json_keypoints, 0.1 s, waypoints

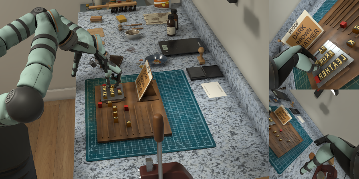R 419 -206 326, 0 0 -100, 100 0 0, 81, tips 13 -10 103, 18 89 104, 3 90 105. L 556 178 48, -20 3 -98, -97 14 20, 4, tips 12 -28 105, 13 -51 105, 5 -38 53. Base. Camera 260 -1457 952, 20 85 -49, 96 -27 -6
{"right": {"points": [419.1, -206.4, 446.2, 368.8, -206.5, 326.2, 469.4, -206.3, 326.2], "thumb": [12.6, -10.3, 103.3], "index": [17.8, 89.0, 104.3], "middle": [3.4, 89.6, 105.3]}, "left": {"points": [579.8, 174.2, 165.5, 544.5, 179.5, 50.3, 567.6, 176.2, 45.5], "thumb": [12.4, -28.2, 104.7], "index": [13.0, -51.4, 105.0], "middle": [5.4, -37.9, 52.7]}, "base": [0.0, 0.0, 0.000]}

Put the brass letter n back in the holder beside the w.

{"right": {"points": [419.4, -206.5, 445.8, 369.2, -206.7, 325.8, 469.8, -206.5, 325.9]}, "left": {"points": [551.3, 177.7, 159.9, 541.8, 178.3, 39.9, 561.6, 175.6, 40.0], "thumb": [13.9, -41.5, 100.0], "index": [15.0, -39.3, 101.2], "middle": [5.4, -37.4, 53.4]}, "base": [0.1, 0.6, 0.000]}
